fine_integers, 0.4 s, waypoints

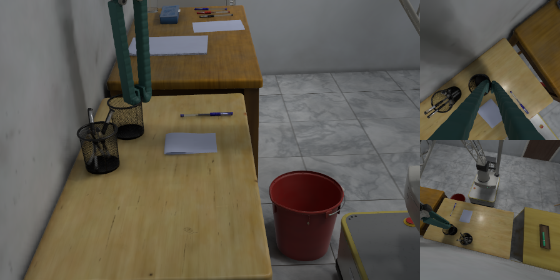R 951 -84 100, 1 0 -100, -71 -71 -1, 5. Camera 747 1147 637, 1 -87 -49, -100 1 -4
95115,-8362,10013,-28969,11966,-72,518

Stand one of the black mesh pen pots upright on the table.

95078,-8405,13451,-29008,11975,-42,1
